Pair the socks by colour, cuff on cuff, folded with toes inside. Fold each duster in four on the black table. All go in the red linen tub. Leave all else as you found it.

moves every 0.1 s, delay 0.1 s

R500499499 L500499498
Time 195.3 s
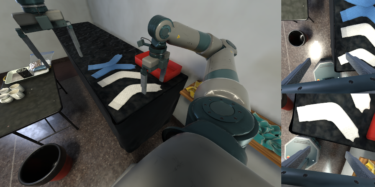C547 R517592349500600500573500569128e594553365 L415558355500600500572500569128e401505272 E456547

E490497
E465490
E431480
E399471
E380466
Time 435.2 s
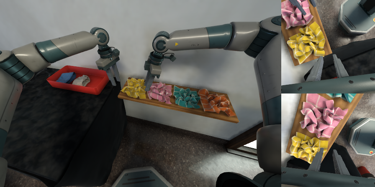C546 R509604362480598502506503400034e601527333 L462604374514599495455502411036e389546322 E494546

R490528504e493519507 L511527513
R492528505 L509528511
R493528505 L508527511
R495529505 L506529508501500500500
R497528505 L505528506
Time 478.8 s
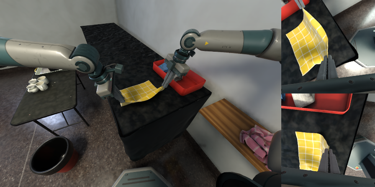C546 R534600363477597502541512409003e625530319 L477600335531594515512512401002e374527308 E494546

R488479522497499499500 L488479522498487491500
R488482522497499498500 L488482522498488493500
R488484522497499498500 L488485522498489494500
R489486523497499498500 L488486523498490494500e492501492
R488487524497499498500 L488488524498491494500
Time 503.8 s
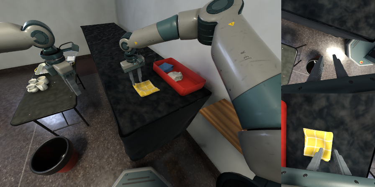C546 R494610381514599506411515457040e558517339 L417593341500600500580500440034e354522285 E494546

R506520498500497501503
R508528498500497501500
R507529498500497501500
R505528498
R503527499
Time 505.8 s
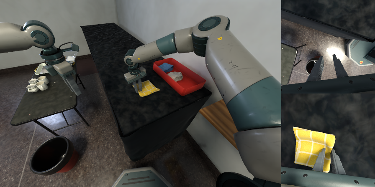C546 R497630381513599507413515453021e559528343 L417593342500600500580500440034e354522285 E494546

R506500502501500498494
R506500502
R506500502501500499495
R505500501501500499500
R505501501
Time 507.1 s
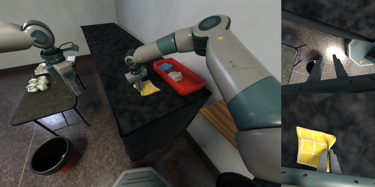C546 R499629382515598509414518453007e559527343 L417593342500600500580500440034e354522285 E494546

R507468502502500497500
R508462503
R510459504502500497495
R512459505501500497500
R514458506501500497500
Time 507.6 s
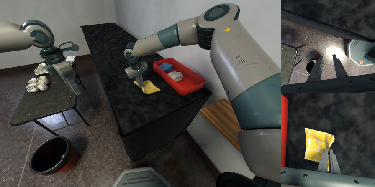C546 R502619383518598510414521453004e560520340 L417593341500600500580500440034e354522285 E494546

R516457507501500497500
R520454506501501497500
R524451505
R532448503501502498500
R539445502502502498500e526470484
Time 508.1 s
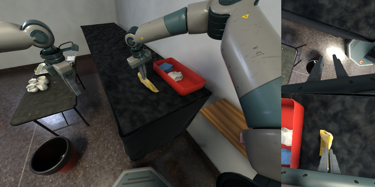C546 R507604385522597512415525454004e564511337 L417593341500600500580500440034e354522284 E494546

R545446501
R549449500501501497500
R551458500501501497500
R552468502501502497500
R551480503
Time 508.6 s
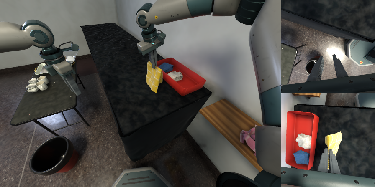C546 R524582387525596513415528456004e576500330 L417593341500600500580500440034e354522285 E494546

R550490505501501498500
R549496506
R549498507501500498500e528502492
R549499507501500498500e527502492
R550499508501500497500
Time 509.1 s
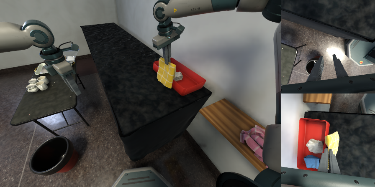C546 R541577388527595514415530457004e590498326 L417593342500600500580500440034e354522285 E494546

R551499508
R551499509501500498500
R552499510501500498500e532516494
R553499510501500498500e532519495
R554499511501500498500
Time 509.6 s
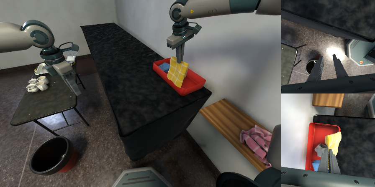C546 R562578392529594515416533458004e601500322 L417593341500600500580500440034e354522285 E494546

R554499512501500498500
R554499513501500498500
R555499513501500498500
R556500514501500497500
R554499514
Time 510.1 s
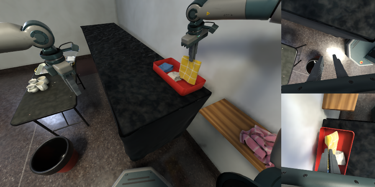C546 R583578397531594516416535458004e613506318 L417593341500600500580500440034e354522285 E494546

R540499510501500498500
R524499505
hold
hold
hold
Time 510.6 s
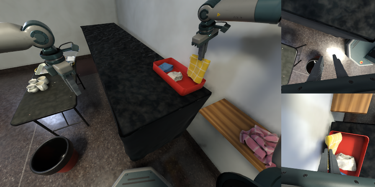C546 R597578401533593516417537458004e618509316 L417593341500600500580500440034e353522285 E494546

hold
hold
hold
hold
hold
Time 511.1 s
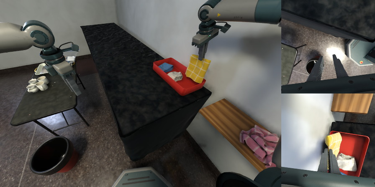C546 R597578401533593516417537458004e618509316 L417593342500600500580500440034e354522285 E494546

hold
hold
hold
hold
hold
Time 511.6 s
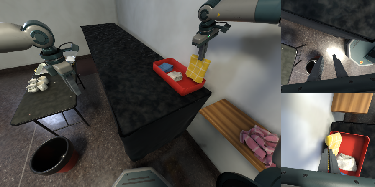C546 R597578401533593516417537458004e618509316 L417593342500600500580500440034e354522285 E494546

hold
hold
hold
hold
hold
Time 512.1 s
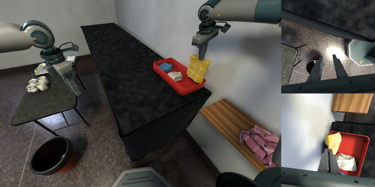C546 R597578401533593516417537458004e618509316 L417593342500600500580500440034e354522285 E494546

hold
hold
hold
hold
hold
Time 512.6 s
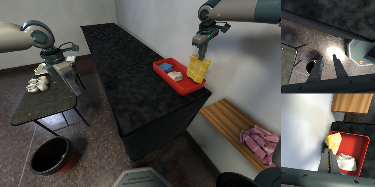C546 R597578401533593516417537458004e618509316 L417593342500600500580500440034e354522285 E494546

hold
hold
hold
hold
R503510503
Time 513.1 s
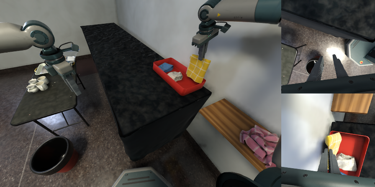C546 R597578401533593516417537458004e618509316 L417593342500600500580500440034e354522285 E494546

R505521506
R507530508
R506532508
R505530506501500500500
R503527504
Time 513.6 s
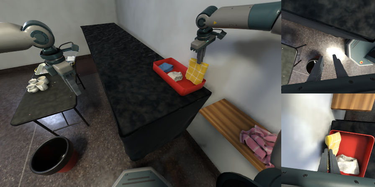C546 R599587404533593516417537458004e618513318 L417593341500600500580500440034e354522284 E494546

R500525501
R497523499
R494521497
R492519495
R490518493
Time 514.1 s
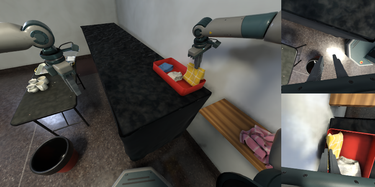C546 R599596404533593517417537458004e619518320 L417593341500600500580500440034e354522284 E494546

R488518492
R486518491e498512506
R484517490e500517506
R482517488
R481517487
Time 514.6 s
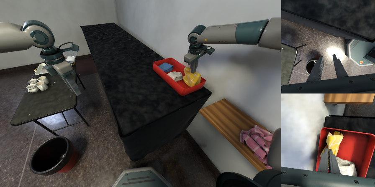C546 R594604401533593517417537458004e619521321 L417593341500600500580500440034e354522285 E494546

R481516488
R481517488
R481517488499500502500
R482517488
R482516488498500503500
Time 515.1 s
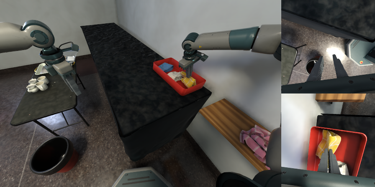C546 R587610397533593517417537458004e618525323 L417593341500600500580500440034e354522285 E494546

R483516488498500503500
R483515489498500504500
R484515489498500504500
R485515490499500504500
R487514491499500504500
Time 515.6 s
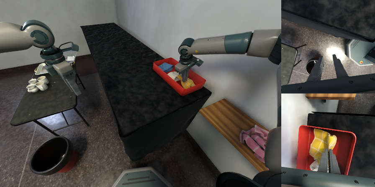C546 R580617393529595514415532457004e617528324 L417593341500600500580500440034e354522285 E494546

R489513493498500504500
R491512494498500505500
R492511495497500505500
R493511495497500505500
R494509496497500506500
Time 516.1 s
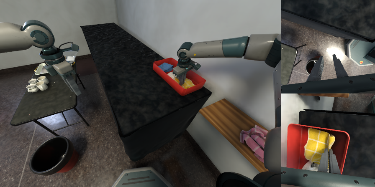C546 R576622391523597512414526457004e617531325 L417593341500600500580500440034e354522285 E494546

R495508497498500506500
R497506498
hold
hold
hold
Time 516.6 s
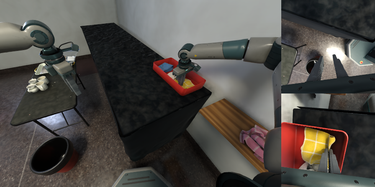C546 R574625390518598510412520456004e619533325 L417593342500600500580500440034e354522285 E494546

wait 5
R499500499499500502510
R497500498498500503511
R496500498497500505500
R496499497497500505518
R496499497497500506500
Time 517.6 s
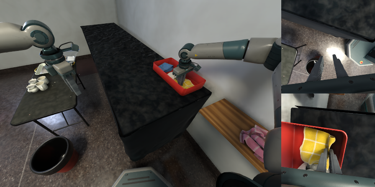C546 R573625390515599508412517456008e619534325 L417593342500600500580500440034e354522285 E494546

R496498497497500506500
R496498497498500505500
R496496497498500505500
R496493497498500504500
R496490497498500504500
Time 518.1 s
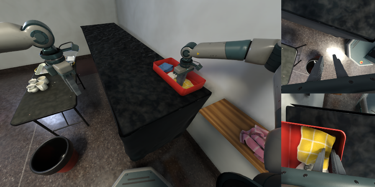C546 R571625389508600504411509455022e620535324 L417593341500600500580500440034e354522285 E494546

R497485497e499492499
R498480498e498489499
R499472498
R499466499
R500461499
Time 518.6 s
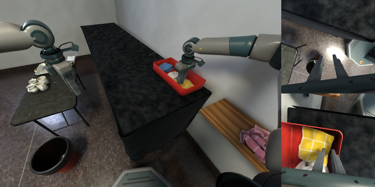C546 R570618388505600503411505455022e621532323 L417593341500600500580500440034e354522285 E494546

R500458499
R501458499
R500459499500499500503
R498463499499495501500
R495466500499489502503
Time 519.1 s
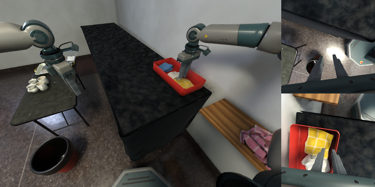C546 R570603389504600503411505455025e621526321 L417593342500600500580500440034e354522285 E494546

R491469500498485502500
R488471501498482502500
R484472502498482502500
R483475501498482502500
R487482501499487502500
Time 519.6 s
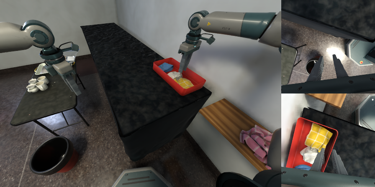C546 R567592389502600501420502440028e619522321 L417593342500600500580500440034e354522285 E494546

R492489500499492501503
hold
hold
R500499499
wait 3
R495498491500493500500e500497499 L506497499500507500500
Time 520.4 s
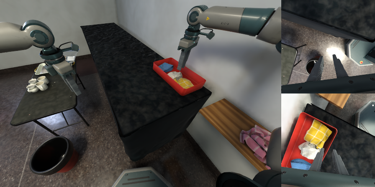C546 R564588390500600500428500430031e617521322 L417593341500600500580500440034e354522285 E494546

R489497482500486500500e501496498 L511495499500514500500
R483496475500479500500e503496496 L515493498500520500500
R481496471500476500500e503498497 L517493498500522500500
R480496471500475500500e503498497 L517493498500523500500
R480496470500475500500 L518493499500523500500
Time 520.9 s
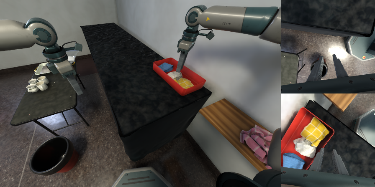C546 R560587384500600500441500419031e618519321 L421591341500600500568500427034e355521287 E494546

R480497471500476500500 L518493499500523500500
R480497470500476500500 L518493499500523500500
R480496471499475500500 L518493499500523500500
R481496470499475500503 L517493499500523500500e511495511
R481496471499475500500 L517492499500523500500
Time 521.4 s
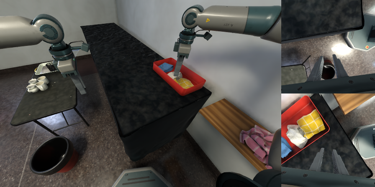C546 R551586372501600501474501403031e619519320 L428589341500600500540500408034e359520291 E494546

R480497470499476501500 L518492499501523500500
R480496470500475501500 L518492498500523500500
R480497470500475500500e495496502 L518493498500523500500
R480496471500475500500 L518493499500523500500
R480496471499476500500 L518493499500523500500
